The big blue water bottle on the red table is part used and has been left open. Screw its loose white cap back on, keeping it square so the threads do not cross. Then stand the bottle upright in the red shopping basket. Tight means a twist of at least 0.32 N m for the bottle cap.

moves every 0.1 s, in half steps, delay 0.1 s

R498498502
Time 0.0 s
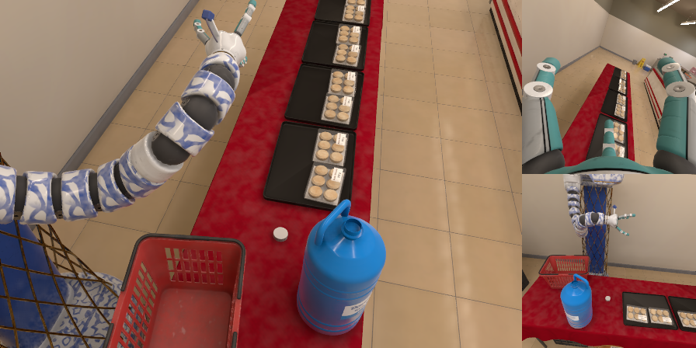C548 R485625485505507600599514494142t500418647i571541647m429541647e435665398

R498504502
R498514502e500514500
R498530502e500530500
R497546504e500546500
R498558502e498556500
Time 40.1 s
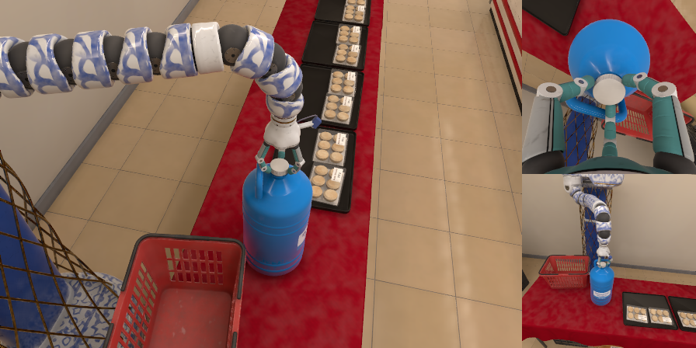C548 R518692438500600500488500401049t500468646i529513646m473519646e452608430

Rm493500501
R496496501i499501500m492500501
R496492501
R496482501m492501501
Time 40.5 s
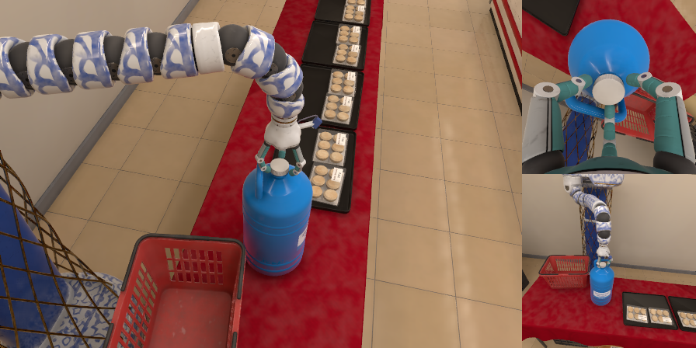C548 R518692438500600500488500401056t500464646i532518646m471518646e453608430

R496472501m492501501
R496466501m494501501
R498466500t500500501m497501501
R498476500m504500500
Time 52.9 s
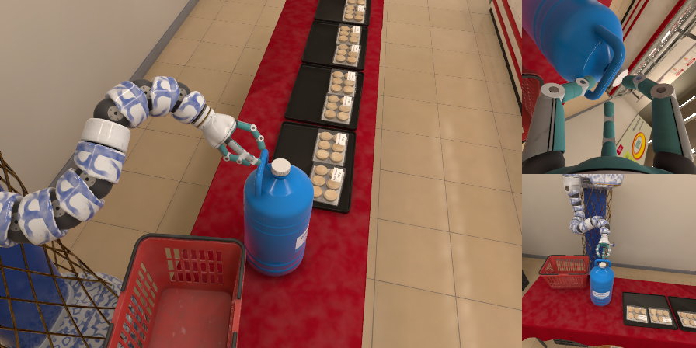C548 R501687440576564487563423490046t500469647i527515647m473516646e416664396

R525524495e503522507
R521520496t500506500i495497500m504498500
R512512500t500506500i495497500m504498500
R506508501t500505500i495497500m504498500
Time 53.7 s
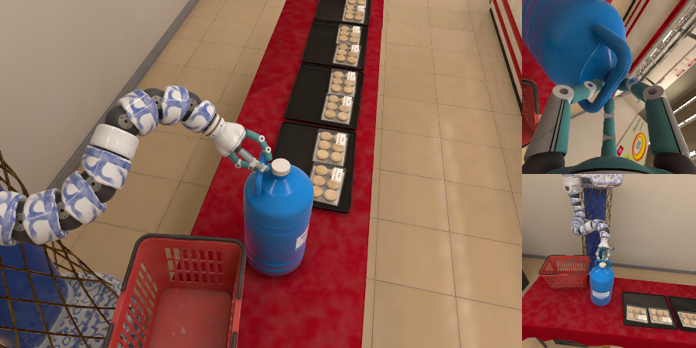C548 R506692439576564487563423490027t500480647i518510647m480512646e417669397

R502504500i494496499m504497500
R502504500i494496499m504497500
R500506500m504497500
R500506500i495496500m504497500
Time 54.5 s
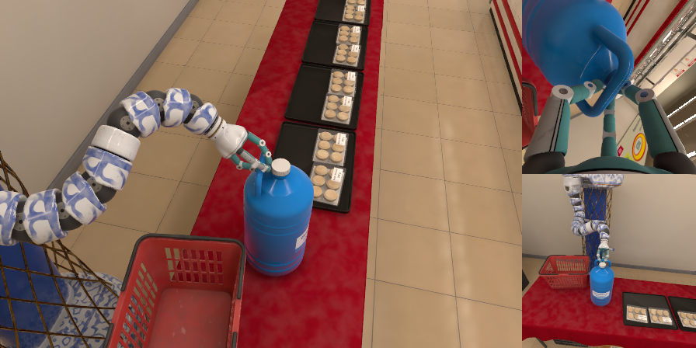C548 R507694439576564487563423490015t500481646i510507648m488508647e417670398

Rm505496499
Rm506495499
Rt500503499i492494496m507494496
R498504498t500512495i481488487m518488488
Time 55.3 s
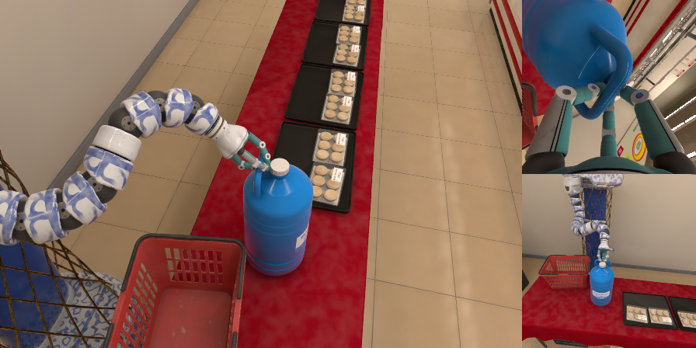C548 R508694438576564487563423490000t500488644i505501646m495502645e417670398

R538478493i472488477e518496520
R553474490i472491479e524494521
R552472494m526490480
R542470494t500519489
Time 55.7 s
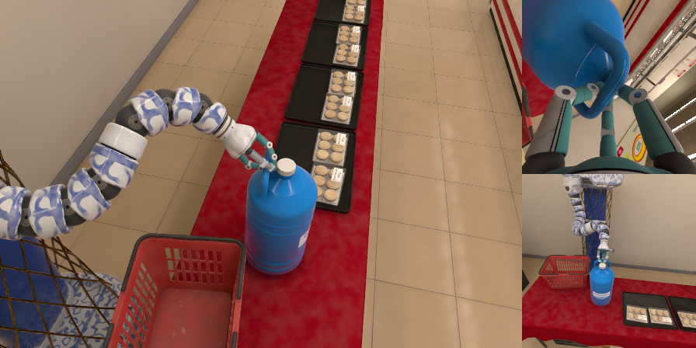C548 R513692437575565487564424490000t500486644i505498645m495500645e420669400

R523454496i472492479
R508440500t500518490i472489478m526489479
R496416501i472489477m526489479
R489396502t500520489
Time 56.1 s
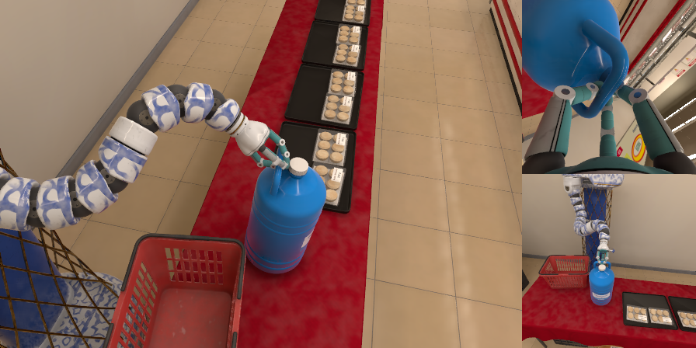C548 R521687436575564487564424490001t500485645i504497645m495499645e423666403

R492378500500496500500
R494366501500494500500
R494362499502490500500
R496358501502488500500e530408494
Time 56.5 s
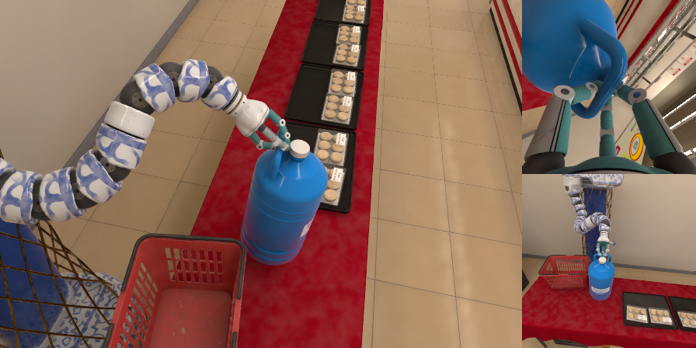C548 R520672436576564488563423490003t500483646i505496645m495498644e426656403

R494360499500484500500e529406486
R492358498500480502500e529406479
R487362491500474500500e530404463
R483364484500472500500e527402448
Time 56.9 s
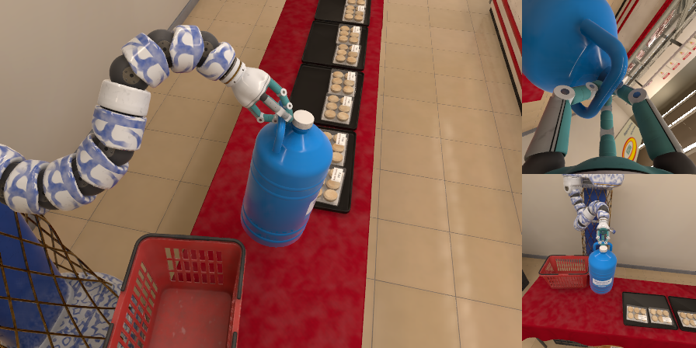C548 R520647436577564495564423496003t500483646i505496645m495498644e431642401

R475378474500468500500e527412428
R468396467500464502500e524426409
R460418457500460502500e514434380
R453444450500456502500e502446358
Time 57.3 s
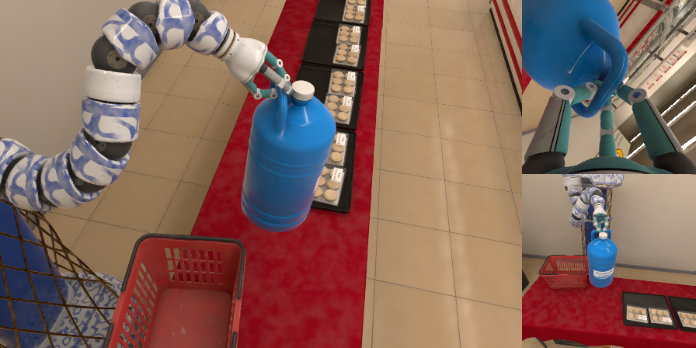C548 R517627433577564509563423508003t500483646i504496645m495498644e435627389

R446468442500460502500e493462354
R442482442502464502500e491478363
R437490438502470502500
R435492436502474502500e476488375
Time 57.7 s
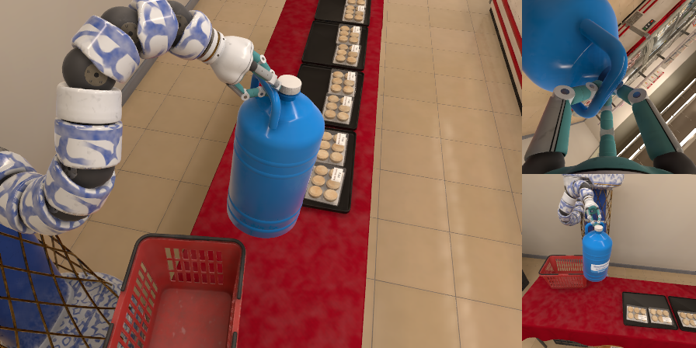C548 R511621426573564524560423521003t500483646i504496645m495498644e433621365

R434490434502476502500e466484375
R429490429502476502500e464482376
R425490426500476502500e455484377
R424490423502478502500e445482377
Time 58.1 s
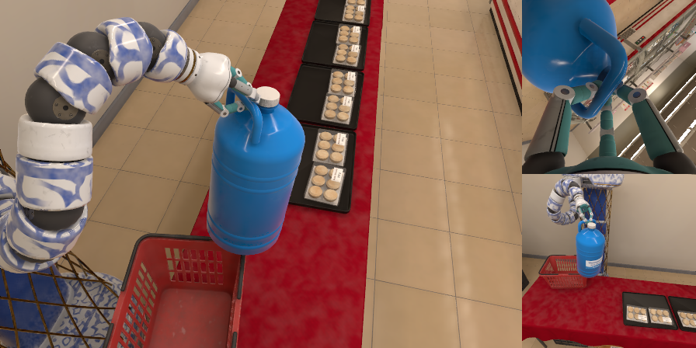C548 R499621413568564536556423531003t500483646i505496645m495498644e427619344

R424488422502480502500e444484383
R422490421502480502500e443486389
R420490419500480502500e442494392
R418488418502480502500e445498397
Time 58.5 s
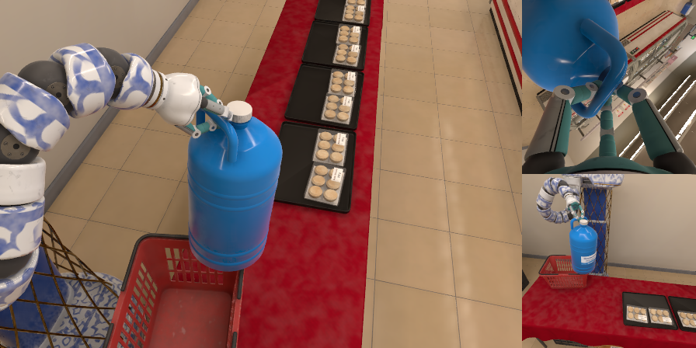C548 R486621399563564544551423537003t500483646i504496645m495497644e416617323

R420488419501482504500e450506404
R426488424501482504500
R436488434500484502500
R442488443500486502500
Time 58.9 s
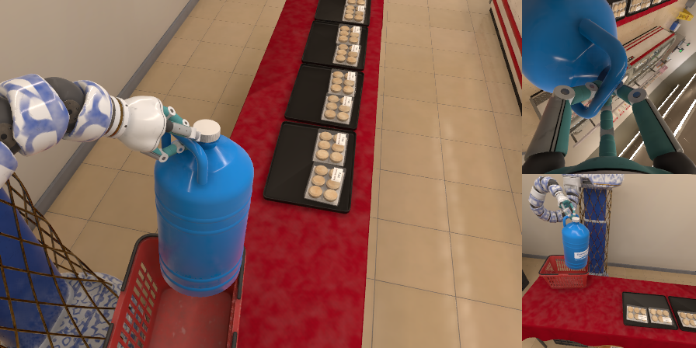C548 R474621387559564550548423542003t500483646i505496645m495497644e406617306

R450490453502488502500
R457490461502490502500
R467500471
R474514478500496502500
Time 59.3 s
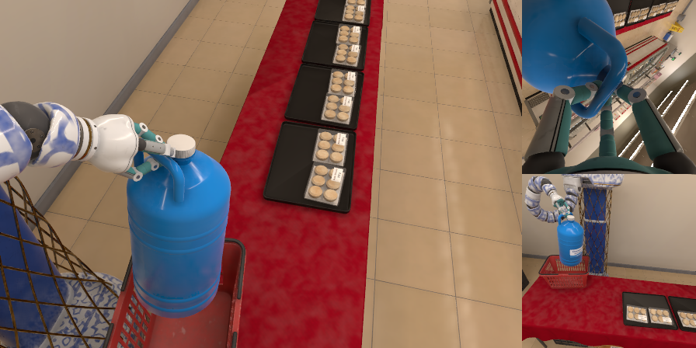C548 R465621377555564554544423546003t500483646i505496645m495497644e400620297

R482534486500496502500
R487552491
R492574498
R494594501e457572502
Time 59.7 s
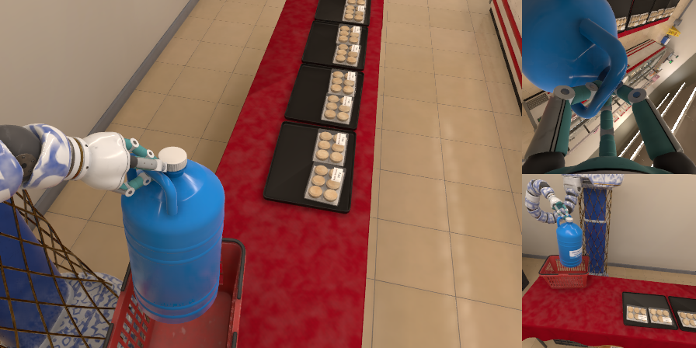C548 R461628373553564556543423547003t500483646i504496645m495497644e396627294

R495608503
R496616501
R494618501
R496616501
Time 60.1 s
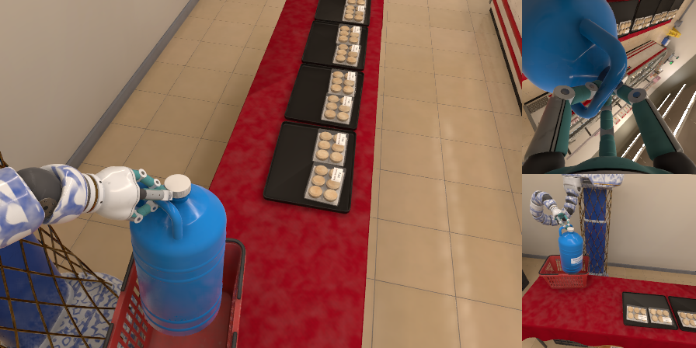C548 R461648373553564556543423547003t500483646i505496645m495497644e387642296

R494616501e445578520
R494614501e447572520
R494604499e450560516
R496590501e462556519
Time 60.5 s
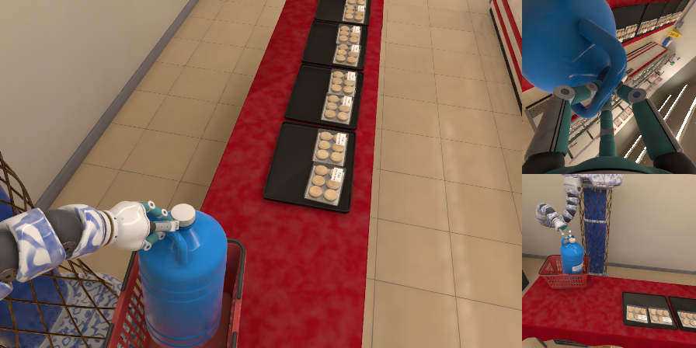C548 R461670373552564557543423547004t500483646i505496645m495497644e377659300

R496572499e471538513
R496550501i472491478e480530510
R487532493e479518502
R479518484e475514495
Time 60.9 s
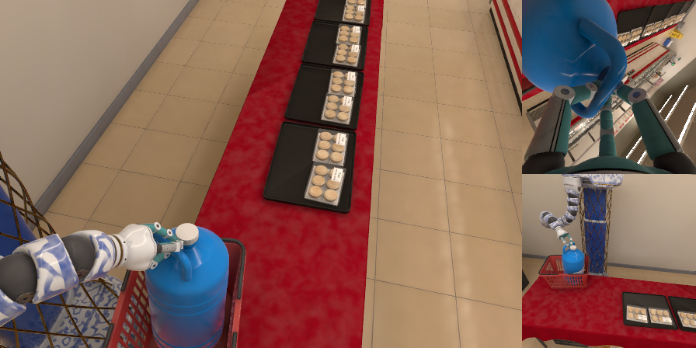C548 R461686373552563557543423547004t500483646i505496645m495497644e371668304

R467512469e460512488
R459520461i473489478m525490480e452512484
R454526456t500516491i481493485m518494486
R456528456t500501498i501505497m499505498
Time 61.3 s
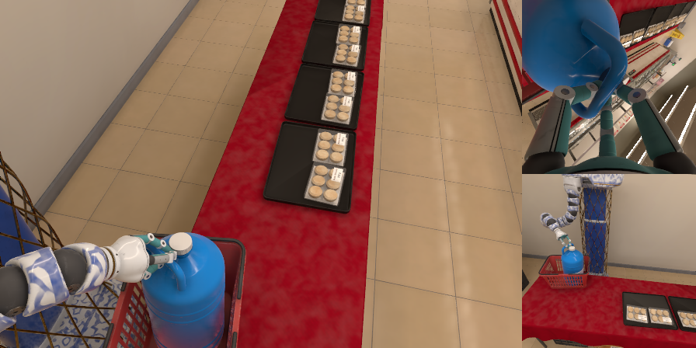C548 R457690368553563556543423547003t500484645i504496645m495497644e364671303

R466520467t500487501i520515502m481515502
R477508481t500484502i521516503m479516503
R485496491t500485502i525519503m480515503
R489490494t500493501i514512501
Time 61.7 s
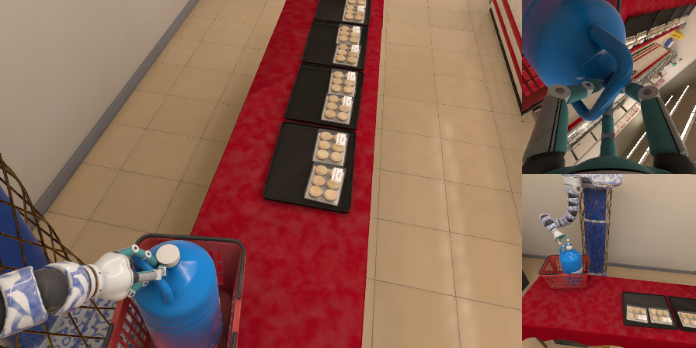C548 R451693362553564556543423547025t500475646i516506645m483508645e357674301

R491488494t500498500i505505500m496504500
R491488494i499500500
R491488494m501500500
R491490494
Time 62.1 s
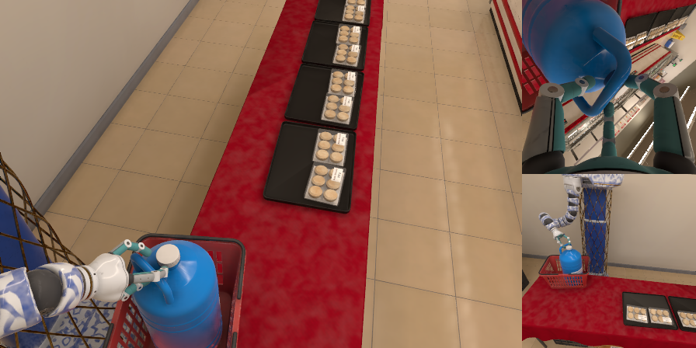C548 R449692360552564556543423547048t500469646i528517646m472516646e356674300

R493492496
hold
hold
hold
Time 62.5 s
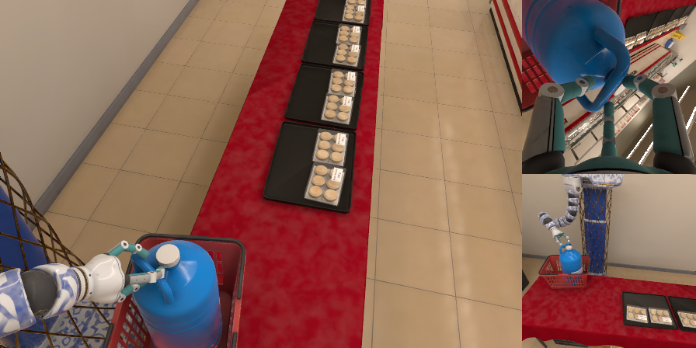C548 R448690359552564556544423547046t500469646i527516646m473516646e355673300

R494494499
R491488494
R484478487e489488485
R479468482e487484481
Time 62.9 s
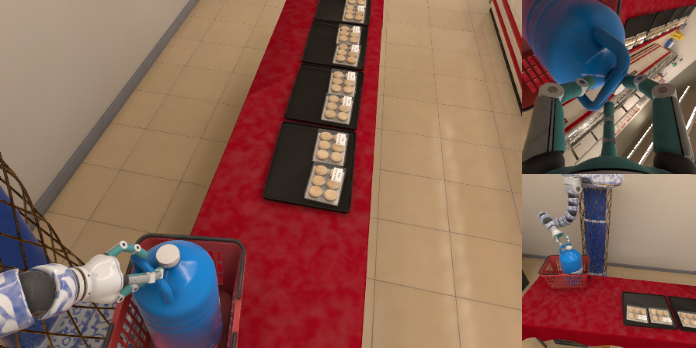C548 R447690359552564556544423547046t500469646i527516646m473515646e354673299

R476454479e489476475
R474440476e493472472
R474426476e501462465
R474416476e506456462
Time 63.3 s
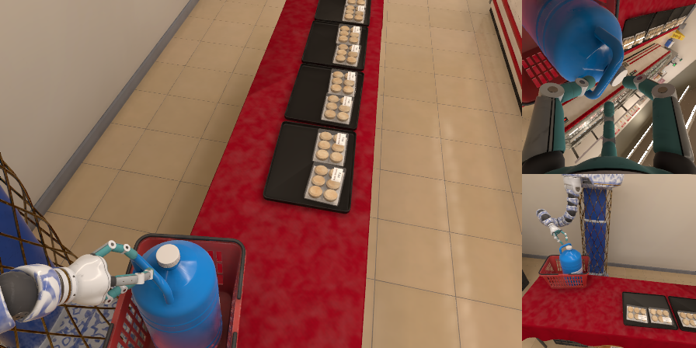C548 R444683355552564556544424547046t500469646i527516646m473515646e352669295

R474412476e508452459
R476412479e510448459
R479422482e509456463
R482436486e510462469
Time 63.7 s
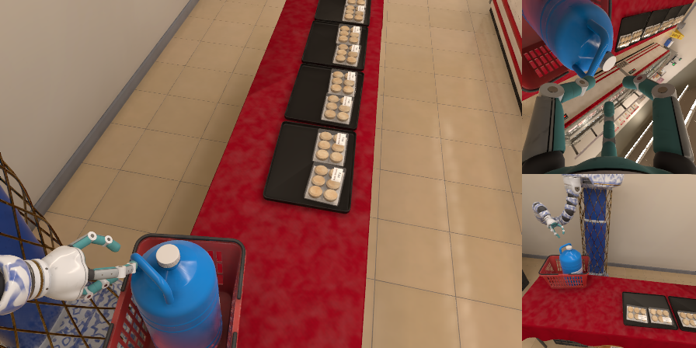C548 R439668350552564556544424547046t500469646i527516646m473515646e353661289

R489460492e506476481
R494482499
hold
hold
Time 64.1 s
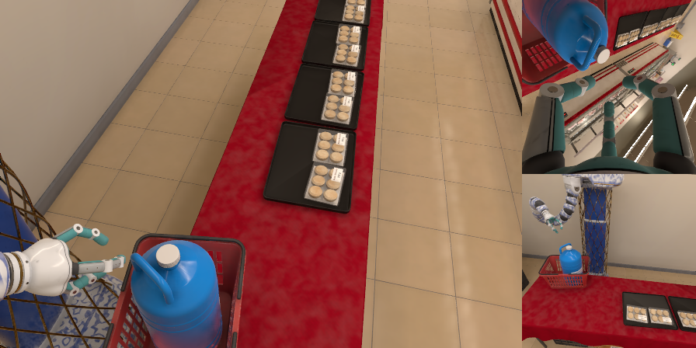C548 R437660348552564556544424547046t500469646i527516646m473515646e355655285

hold
hold
hold
hold
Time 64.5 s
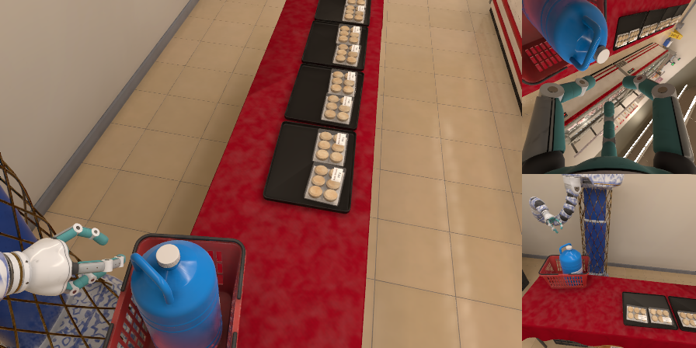C548 R437660348552564556544423547046t500469646i527516646m473515646e355655285

hold
hold
hold
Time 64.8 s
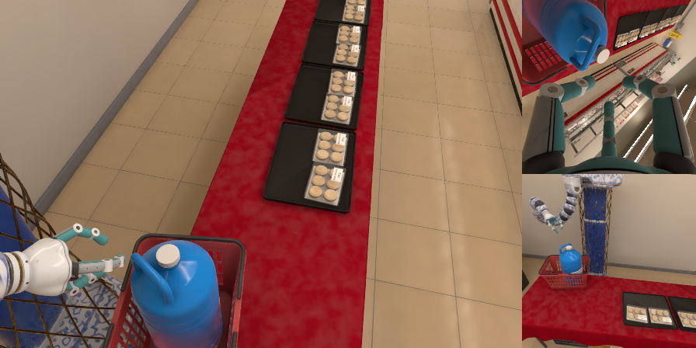C548 R437660348552564556544423547046t500469646i527516646m473515646e355656285

hold
hold
hold
hold
R497498504
done
